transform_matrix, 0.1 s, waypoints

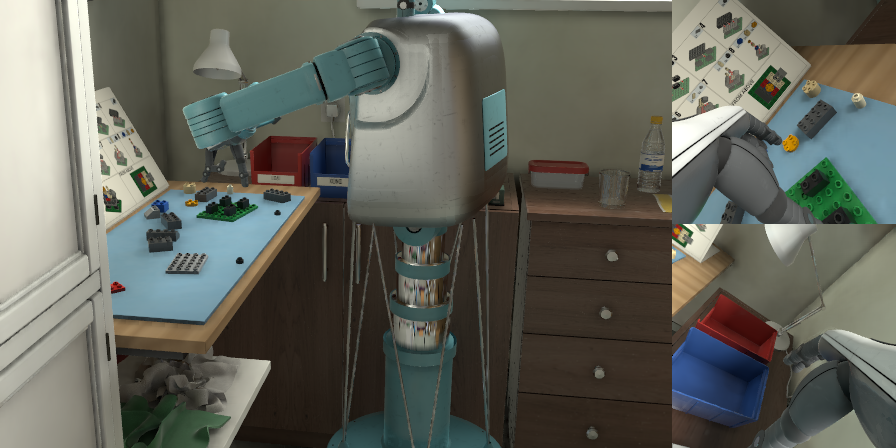R 300 -468 284, 0 0 -100, 100 0 0, 96, tips 15 -12 123, 21 106 124, 4 106 125. L 474 92 79, 0 0 -100, -100 -5 0, 66, tips 15 8 124, 15 -103 125, 6 -44 74. Base. Camera -590 1696 557, 41 -86 -29, -90 -43 0
right matrix: 0.000 1.000 0.000 0.300 1.000 0.000 0.000 -0.468 0.000 0.000 -1.000 0.284; gripper: 0.096; thumb: 0.015 -0.012 0.123; index: 0.021 0.106 0.124; middle: 0.004 0.106 0.125
left matrix: 0.053 -0.999 0.000 0.474 -0.999 -0.053 0.001 0.092 -0.001 0.000 -1.000 0.079; gripper: 0.066; thumb: 0.015 0.008 0.124; index: 0.015 -0.103 0.125; middle: 0.006 -0.044 0.074
base: 0.000 0.000 0.000

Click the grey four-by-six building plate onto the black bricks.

right matrix: 0.000 1.000 0.000 0.300 1.000 0.000 0.000 -0.467 0.000 0.000 -1.000 0.284
left matrix: 0.055 -0.998 -0.001 0.454 -0.998 -0.055 0.002 0.135 -0.002 0.001 -1.000 0.079; gripper: 0.044; thumb: 0.015 -0.010 0.115; index: 0.015 -0.090 0.125
